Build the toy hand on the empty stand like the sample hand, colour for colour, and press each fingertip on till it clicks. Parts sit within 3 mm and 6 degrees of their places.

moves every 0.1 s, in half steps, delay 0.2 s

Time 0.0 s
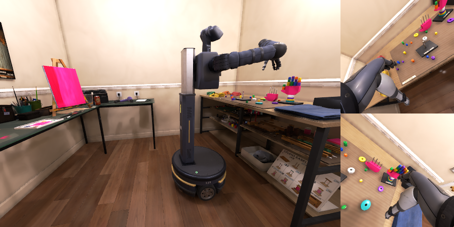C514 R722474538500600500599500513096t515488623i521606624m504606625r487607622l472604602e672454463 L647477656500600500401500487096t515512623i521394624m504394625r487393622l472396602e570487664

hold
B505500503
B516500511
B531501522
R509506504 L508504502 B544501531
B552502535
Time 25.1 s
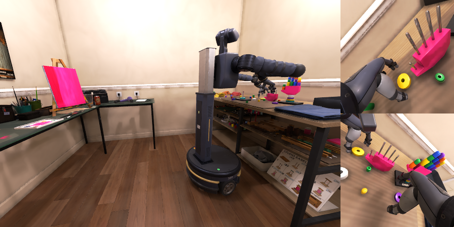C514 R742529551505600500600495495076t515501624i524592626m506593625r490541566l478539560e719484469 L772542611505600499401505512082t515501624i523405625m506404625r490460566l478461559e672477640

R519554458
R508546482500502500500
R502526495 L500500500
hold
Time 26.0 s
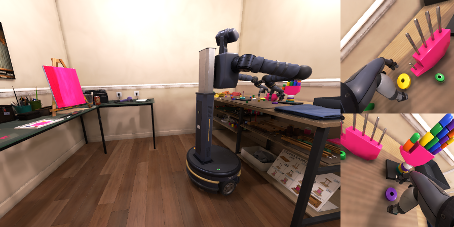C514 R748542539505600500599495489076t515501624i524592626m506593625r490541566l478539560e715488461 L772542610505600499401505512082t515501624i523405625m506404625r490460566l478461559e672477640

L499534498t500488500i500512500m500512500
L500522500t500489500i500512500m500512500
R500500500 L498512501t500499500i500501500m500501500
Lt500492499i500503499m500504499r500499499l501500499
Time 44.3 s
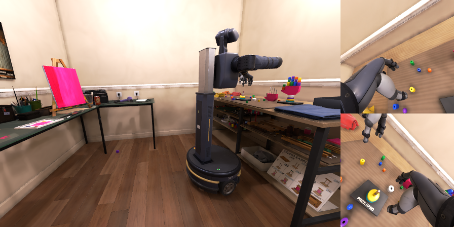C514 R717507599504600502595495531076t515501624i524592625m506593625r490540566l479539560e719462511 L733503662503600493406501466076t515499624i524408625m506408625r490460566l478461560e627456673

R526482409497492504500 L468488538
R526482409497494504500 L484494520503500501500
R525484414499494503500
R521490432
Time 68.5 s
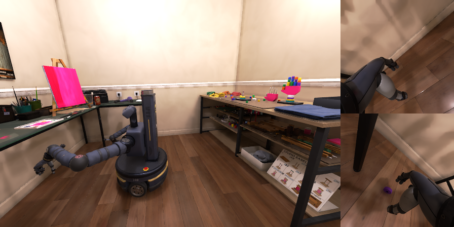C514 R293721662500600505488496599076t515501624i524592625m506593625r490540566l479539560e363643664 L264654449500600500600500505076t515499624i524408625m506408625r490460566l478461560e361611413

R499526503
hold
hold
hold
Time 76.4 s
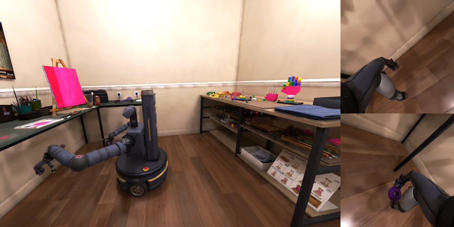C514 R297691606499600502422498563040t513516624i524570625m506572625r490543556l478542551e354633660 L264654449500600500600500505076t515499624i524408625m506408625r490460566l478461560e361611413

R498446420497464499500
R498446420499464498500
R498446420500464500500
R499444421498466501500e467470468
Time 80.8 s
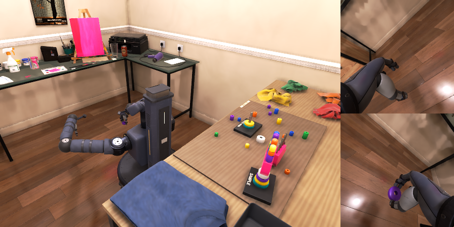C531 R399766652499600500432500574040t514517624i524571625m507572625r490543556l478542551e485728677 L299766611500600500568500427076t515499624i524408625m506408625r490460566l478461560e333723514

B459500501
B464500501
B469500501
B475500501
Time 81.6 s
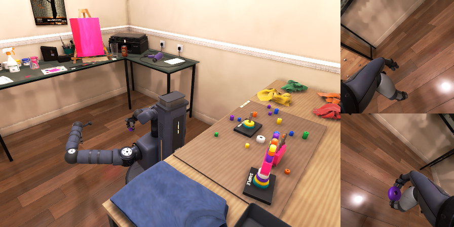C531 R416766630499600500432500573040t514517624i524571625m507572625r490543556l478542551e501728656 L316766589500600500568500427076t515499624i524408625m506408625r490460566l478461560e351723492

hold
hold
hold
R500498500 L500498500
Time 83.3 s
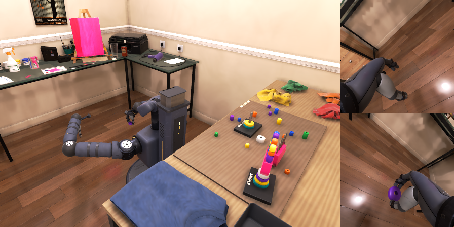C531 R416746630499600500432500573040t514517624i524571625m507572625r490543556l478542551e502708655 L317746588500600500568500427076t515499624i524408625m506408625r490460566l478461560e351703492

R500458500e500458500 L500458500e500458500
R500458500e500458500 L500456500e500458500
R500458500e500458500 L500456500e500458500
R500460500e500460500 L500460500e500458500
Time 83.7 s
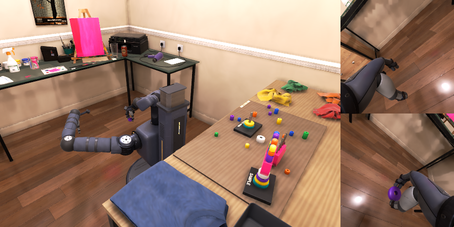C531 R416736630499600500432500573040t514517624i524571625m507572625r490543556l478542551e502698655 L317737588500600500568500427076t515499624i524408625m506408625r490460566l478461560e351693492

R500458500e500460500 L500460500e500458500
R500460500e500460500 L500460500e500460500
R502462500e500460500 L500460500e500462500
R502458500e500458500 L500458500e500460500
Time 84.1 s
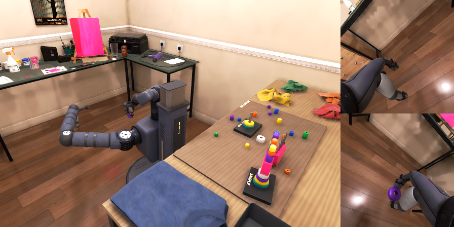C531 R416727630499600500432500573040t514517624i524571625m507572625r490543556l478542551e502689655 L317727588500600500568500427076t515499624i524408625m506408625r490460566l478461560e351684492

R500458500e500458500 L500460498e500458498
R500456500e500458500 L500458498e500458498
R500458500e500460500 L500458500e500458500
R500456500e500458500 L500456500e500458500
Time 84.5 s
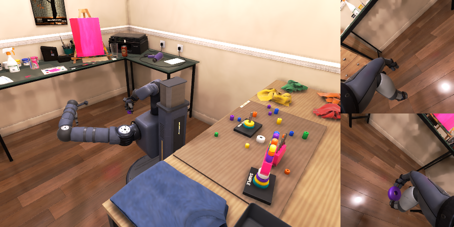C531 R416718630499600500432500573040t514517624i524571625m507572625r490543556l478542551e502680655 L317718588500600500568500427076t515499624i524408625m506408625r490460566l478461560e351675491

R500458500e500458500 L500458500e500458500
R500460500e500458500 L500460500e500458500
R500460500e500458500 L500458500e500458500
R500456500e500458500 L502456500e500458500
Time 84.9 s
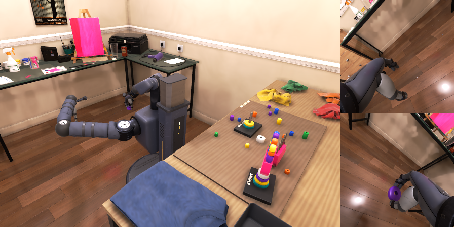C531 R416708630499600500432500573040t514517624i524571625m507572625r490543556l478542551e502671655 L317709588500600500568500427076t515499624i524408625m506408625r490460566l478461560e351665492

R500458500e500458500 L502458500e500458500
R500460498e500458500 L500458500e500458500
R500458500e500458500 L500458500e500458500
R500458500e500458500 L500458500e500458500
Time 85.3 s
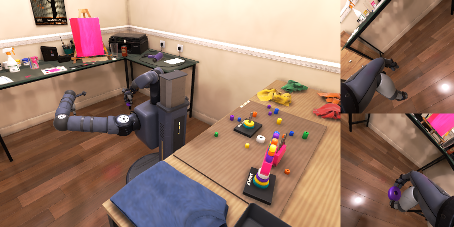C531 R416699630499600500432500573040t514517624i524571625m507572625r490543556l478542551e502661655 L317699588500600500568500427076t515499624i524408625m506408625r490460566l478461560e351656492

R500458500e500460500 L500458500e500460500
R500460500e500462500 L500460500e500462500
R500460500e500462500 L500462500e500462500
R502462500e500462500 L500462500e500462500
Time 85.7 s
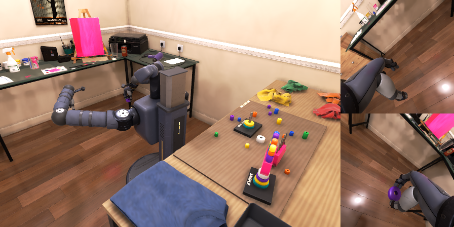C531 R416690630499600500432500573040t514517624i524571625m507572625r490543556l478542551e502652655 L317690588500600500568500427076t515499624i524408625m506408625r490460566l478461560e351647492

R502462500e500460500 L500460500e500460500
R500458500e500458500 L500458500e500458500
R500458500e500458500 L500458500e500458500
R500458500e500458500 L500458500e500458500
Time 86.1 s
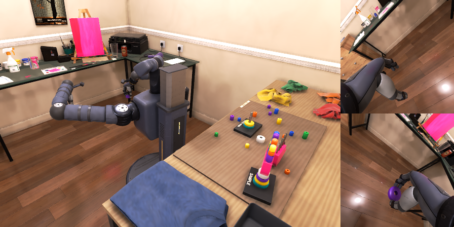C531 R416681630499600500432500573040t514517624i524571625m507572625r490543556l478542551e502643655 L317681588500600500568500427076t515499624i524408625m506408625r490460566l478461560e351638492

R500458500e500458500 L500458500e500458500
R500460498e500460500 L502462500e500460500
R500466498e500464500 L502466500e500462500
R500474500e500468500 L500472500e500466498
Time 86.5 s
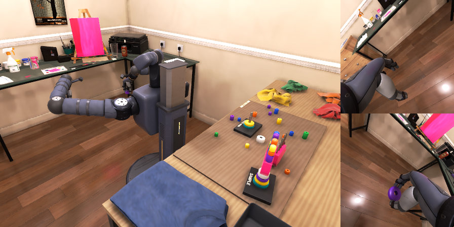C531 R416672630499600500432500573040t514517624i524571625m507572625r490543556l478542551e502634655 L316672588500600500568500427076t515499624i524408625m506408625r490460566l478461560e351629492

R500480500e502476500 L500478500e500474498
R500486500t502515498e502484500 L500486500e500484500
R500492500e500492500 Le500492500
hold
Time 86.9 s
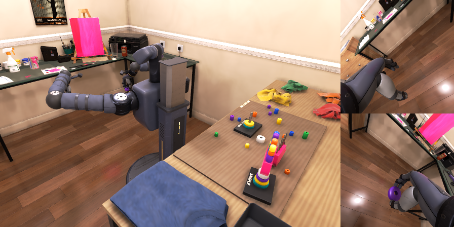C531 R416667630499600500432500573040t514517624i524571625m507572625r490543556l478542551e502629655 L317667588500600500568500427076t515499624i524408625m506408625r490460566l478461560e351623492

hold
L500498498
hold
hold
R500496500 L500496500
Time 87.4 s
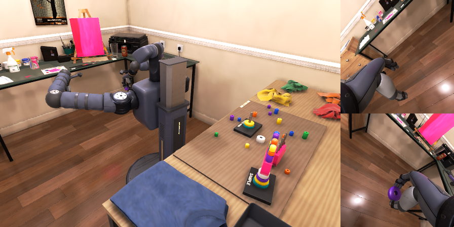C531 R416666630499600500432500573040t515517624i524571625m507572625r490543556l478542551e502628655 L317666588500600500568500427076t515499624i524408625m506408625r490460566l478461560e351623491

R500488500e500490500 L500490500e500490500
R500478500e500478500 L500478500e500480500
R502470500e500470500 L500468500e500472500
R502462500e500466500 L500462500e500466500
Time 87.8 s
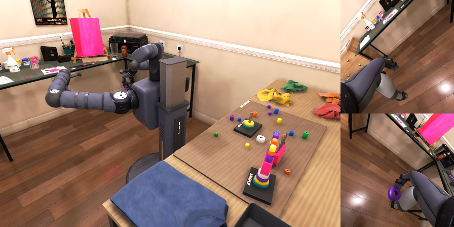C531 R416663630499600500432500573040t515517624i524571625m507572625r490543556l478542551e502626655 L317664588500600500568500427076t515499624i524408625m506408625r490460566l478461560e351621491

R500452500e500460500 L500454500e500460500
R500456500e500458500 L502454500e500460500
R500458500e500458500 L502458500e500460500
R500460500e500460500 L500460500e500460500
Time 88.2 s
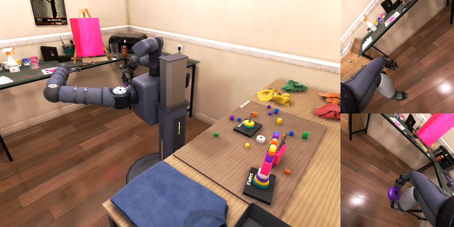C531 R416654630499600500432500573040t515517624i524571625m507572625r490543556l478542551e502617655 L317654588500600500568500427076t515499624i524408625m506408625r490460566l478461560e351612492

R500460500e500460500 L500460500e500460500
R500460500e500460500 L500458500e500460500
R502460500e500462500 L500460500e500460500
R502460500e500460500 L500460500e500460500
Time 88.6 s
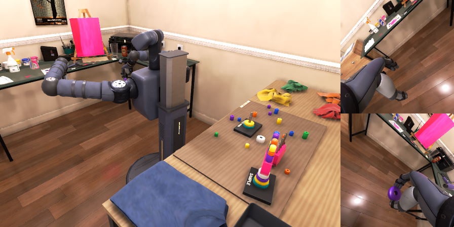C531 R416645630499600500432500573040t515517624i524571625m507572625r490543556l478542551e502608655 L317645588500600500568500427076t515499624i524408625m506408625r490460566l478461560e351603492

R500458500e500458500 L500460500e500458500
R500456498e500456500 L500456500e500458500
R500460498e500460500 L500460500e500460500
R500462500e500462500 L502460500e500460500
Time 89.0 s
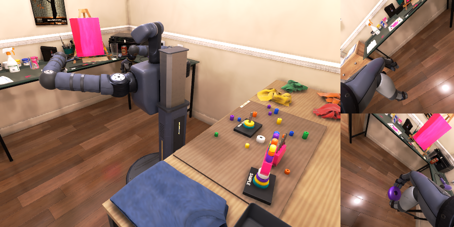C531 R416636630499600500432500573040t515517624i524571625m507572625r490543556l478542551e502599655 L316636588500600500568500427076t515499624i524408625m506408625r490460566l478461560e351594492

R500460500e500460500 L502458500e500460500
R500458500e500460500 L500458500e500460500
R500460500e500460500 L500462500e500460500
R500460500e500460500 L500460500e500460500
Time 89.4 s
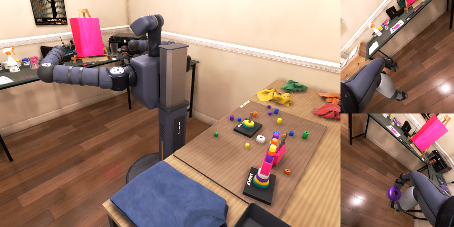C531 R416627630499600500432500573040t515517624i524571625m507572625r490543556l478542551e502590655 L317627588500600500568500427076t515499624i524408625m506408625r490460566l478461560e351585492

R500460500e500460500 L500460500e500460500
R502460500e500460500 L500462500e500460500
R502460500e500460500 L500460500e500460500
R500464500e500462500 L500462498e500460498
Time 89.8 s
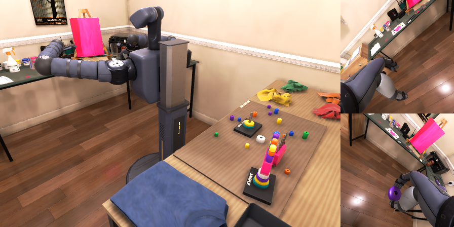C531 R416618630499600500432500573040t515517624i524571625m507572625r490543556l478542551e502581655 L317618588500600500568500427076t515499624i524408625m506408625r490460566l478461560e351576492

R500472500t500515498e500466500 L500470498e500462498
R500482500e500476500 L500482500e500474500
R500492500 L500492500
hold
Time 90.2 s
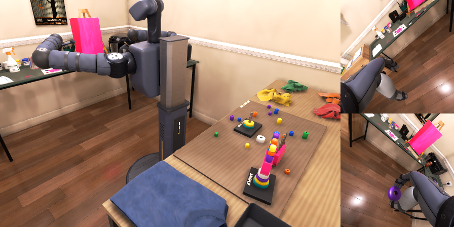C531 R416612630499600500432500573040t514517625i524571625m507572625r490543556l478542551e502574655 L317612588500600500568500427076t515499624i524408625m506408625r490460566l478461560e351568491

hold
hold
hold
Rt502514498
B500500499
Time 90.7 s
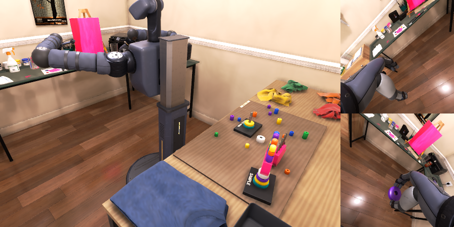C531 R416611630499600500432500573040t513517625i524571625m507572625r490543556l478542551e502574655 L317612588500600500568500427076t515499624i524408625m506408625r490460566l478461560e351568491

B500500495
B500500490
B500500486
B500500482
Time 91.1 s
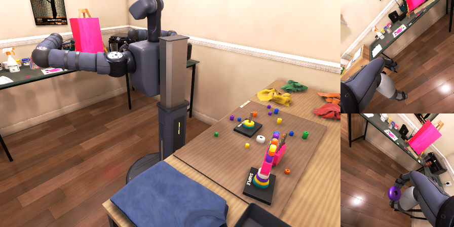C531 R418611631499600500433500574040t514517625i524571625m507572625r490543556l478542551e504574655 L317612590500600500567500426076t515499624i524408625m506408625r490460566l478461560e350568493

B500500478
R502498500 L502500502 B500500474
B500500471
B500500467
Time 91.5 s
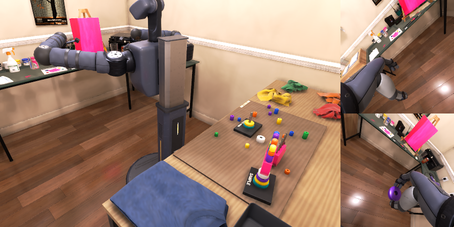C531 R425611635499600500438500578040t514517625i524571625m507572625r490543556l478542551e512574654 L322612602500600500562500422076t515499624i524408625m506408625r490460566l478461560e349568502

R502500500 B500500463
B500500459
B500500456
L502498500 B500500453
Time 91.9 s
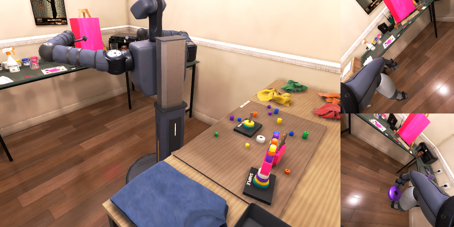C531 R438611641499600500447500585040t514517625i524571625m507572625r490543556l478542551e527574650 L332612620500600500553500415076t515499624i524408625m506408625r490460566l478461560e347568518

B500500449
B500500446
L502500502 B500500443
B500500440
